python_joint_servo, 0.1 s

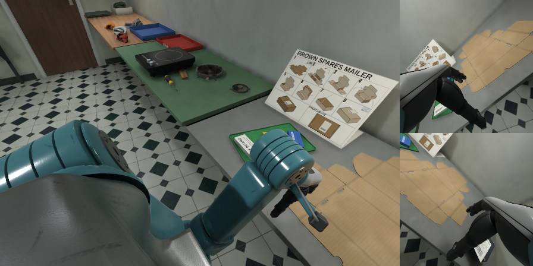R joints 48 49 -41 134 39 -98 58, 444 -215 993, 0 0 -100, 100 0 0, 96, tips 15 -12 123, 21 106 124, 4 106 125. L joints 20 -5 -15 137 -12 -115 7, 418 152 970, 0 0 -100, -100 0 0, 96, tips 15 12 123, 21 -106 124, 4 -106 125. Torso joints 320. Base. Head 57 41. Camera 109 70 1383, 41 63 -66, 84 -54 0
right.servo_j([0.844, 0.856, -0.719, 2.340, 0.677, -1.713, 1.005])
right.gripper.move(0.096)
right.move_thumb(0.015, -0.012, 0.123)
right.move_index(0.021, 0.106, 0.124)
right.move_middle(0.004, 0.106, 0.125)
left.servo_j([0.354, -0.090, -0.267, 2.388, -0.205, -2.004, 0.126])
left.gripper.move(0.096)
left.move_thumb(0.015, 0.012, 0.123)
left.move_index(0.021, -0.106, 0.124)
left.move_middle(0.004, -0.106, 0.125)
torso.move(0.320)
base.move(0.000, 0.000, 0.000)
head.move(0.999, 0.722)

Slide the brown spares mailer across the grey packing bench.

right.servo_j([0.844, 0.857, -0.718, 2.340, 0.679, -1.713, 1.004])
left.servo_j([0.355, -0.091, -0.267, 2.388, -0.205, -2.005, 0.126])
base.move(0.043, 0.026, -0.004)
